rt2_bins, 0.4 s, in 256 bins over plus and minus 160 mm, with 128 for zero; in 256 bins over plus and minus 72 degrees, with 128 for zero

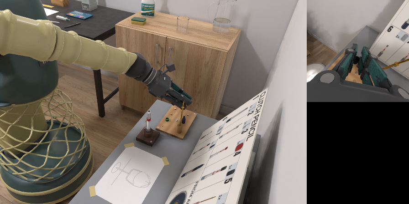R 840 23 98, 78 24 -58, 30 -95 0, 13. Base. Camera 997 -677 642, -29 73 -62, 91 40 4

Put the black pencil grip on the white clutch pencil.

0 99 69 167 128 128 120 255 128 128 128
